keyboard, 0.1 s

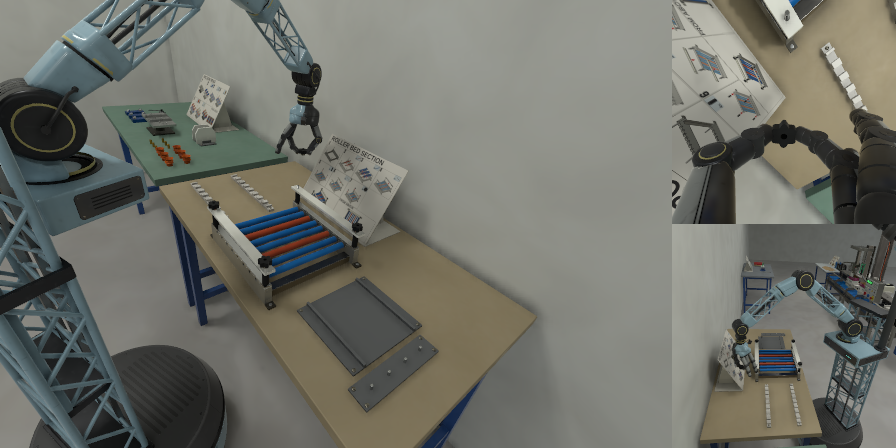R -86 451 1253, 0 100 0, -100 0 2, 24, tips 0 -25 175, 30 94 177, 0 22 178, -30 98 175. Base. Camera 1519, 6 53 84, 99 -10 0

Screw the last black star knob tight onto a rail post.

> f1 s26 q1 x15
